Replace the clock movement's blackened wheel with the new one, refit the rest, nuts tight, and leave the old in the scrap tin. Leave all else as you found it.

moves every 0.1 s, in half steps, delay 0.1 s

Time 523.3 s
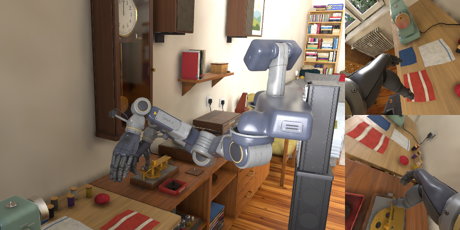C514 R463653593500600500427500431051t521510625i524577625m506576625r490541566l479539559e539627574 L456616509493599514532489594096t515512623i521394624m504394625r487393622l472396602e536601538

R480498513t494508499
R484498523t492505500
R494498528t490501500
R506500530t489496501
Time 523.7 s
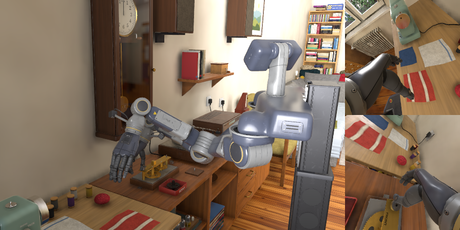C514 R459653594500600500427500431037t522524623i524577625m506576625r490541566l479539559e536623576 L456616509493599514531489594096t515512623i521394624m504394625r487393622l472396602e536601538

R518502524t491492501
R527502516t494488501
R531502506t499487501
R530502494t503487501
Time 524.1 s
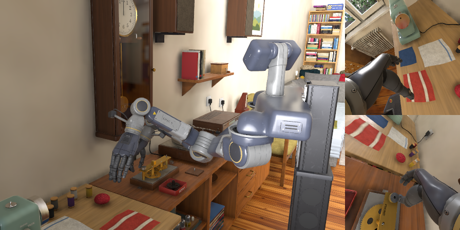C514 R460653599500600500427500431036t509526623i524577625m506576625r490541566l479539559e537624578 L456616509493599514531489594096t515512623i521394624m504394625r487393622l472396602e536601538

R524500482t506490501
R516500473t509495501
R504498471t509500501e499502481
R494498473t509505501
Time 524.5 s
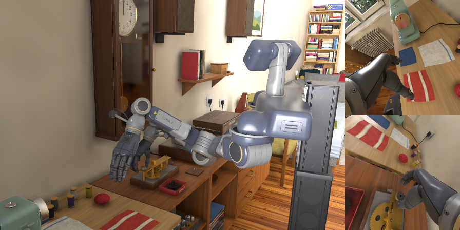C514 R465653597500600500427500431053t509508624i524577625m506576625r490541566l479539559e539627576 L456616510493599514532489594096t515512623i521394624m504394625r487393622l472396602e536601538

R483498478t507509501
R477500487t504512500
R476500499t499514500
R476498511t495513499
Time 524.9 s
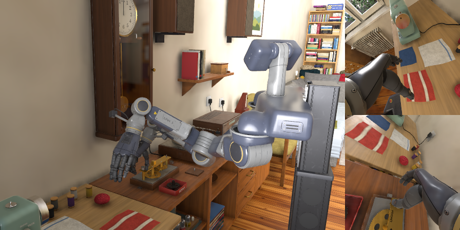C514 R462653593500600500427500431052t523509625i524577625m506576625r490541566l479539559e538626574 L456616509493599514532489594096t515512623i521394624m504394625r487393622l472396602e536601538

R484498523t492509499
R494500528t490503499
R507500529t490497500
R518500524t491493501
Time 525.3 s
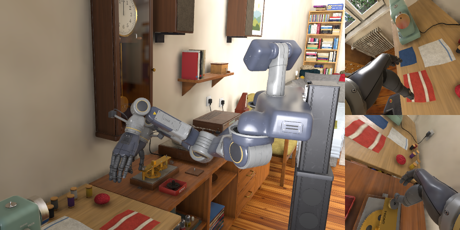C514 R458653597500600500427500431033t519528623i524577625m506576625r490541566l479539559e536622578 L456616509493599514531489594096t515512623i521394624m504394625r487393622l472396602e536601538

R527500516t494489501
R531502506t498486502
R530502494t502485502
R526500485t506487502
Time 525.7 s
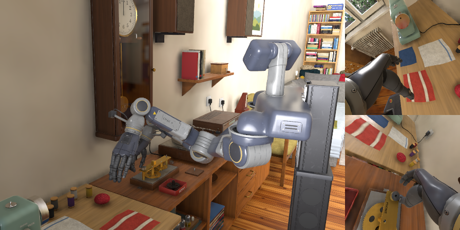C514 R462653600500600500427500431037t507524623i524577625m506576625r490541566l479539559e537624578 L456616509493599514532489594096t515512623i521394624m504394625r487393622l472396602e536601538

R516500484t509493501
Rt510499501
R502500496t507502500
Rt505504500
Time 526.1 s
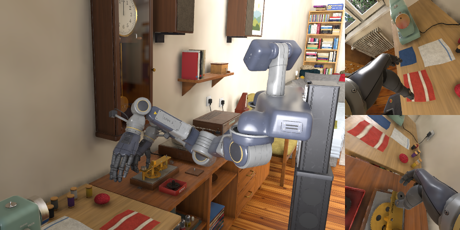C514 R465653598500600500428500431051t514510625i524577625m506576625r490541566l479539559e539627576 L456616509493599514532489594096t515512623i521394624m504394625r487393622l472396602e536601538

Rt503505500
Rt501506500
R502498492t500507500
R499498481t499508500
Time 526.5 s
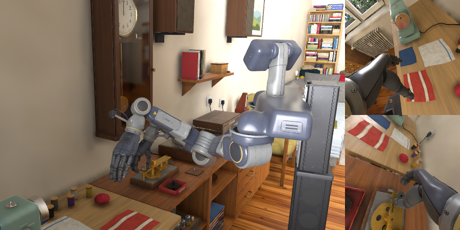C514 R465653598500600500427500431049t517512625i524577625m506576625r490541566l479539559e539627576 L456616510493599514532489594096t515512623i521394624m504394625r487393622l472396602e536601538

R495498474t499509499
R486498476t498509499
R477498484t497509499
R473498496t495508499
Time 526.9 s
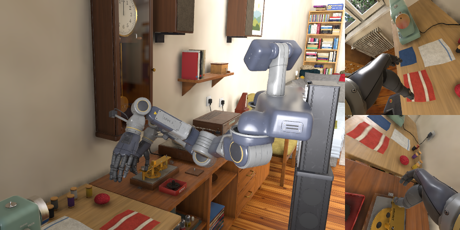C514 R463653593500600500427500431045t520516625i524577625m506576625r490541566l479539559e539627574 L456616509493599514532489594096t515512623i521394624m504394625r487393622l472396602e536601538

R477498508t494506499
R482498519t492502499
R489500524t493498500
R501500526t494495501
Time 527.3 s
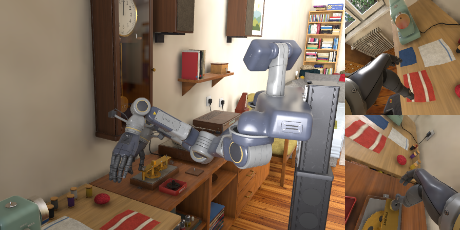C514 R458653595500600500427500431035t516526623i524577625m506576625r490541566l479539559e537624576 L456616509493599514531489594096t515512623i521394624m504394625r487393622l472396602e536601538

R513500523t496492501
R523498516t499491501
R528500510t501490501
R531500499t504490501
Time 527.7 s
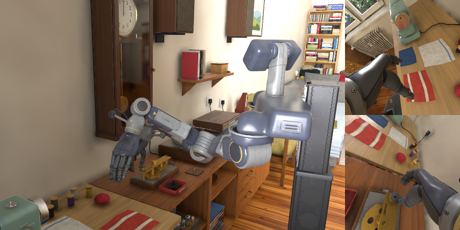C514 R461653600500600500427500431041t508521623i524577625m506576625r490541566l479539559e537624578 L456616509493599514532489594096t515512623i521394624m504394625r487393622l472396602e536601538

R529500497t507492501
R530500509t509496501
R524498515t507499501
Rt502503500
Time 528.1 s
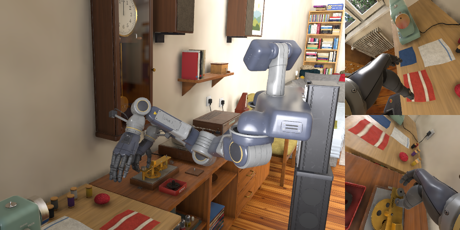C514 R467653601500600500427500431048t515513624i524577625m506576625r490541566l479539559e539627578 L456616509493599514532489594096t515512623i521394624m504394625r487393622l472396602e536601538

R503498501t499504500
hold
Rt499502500
R496498493
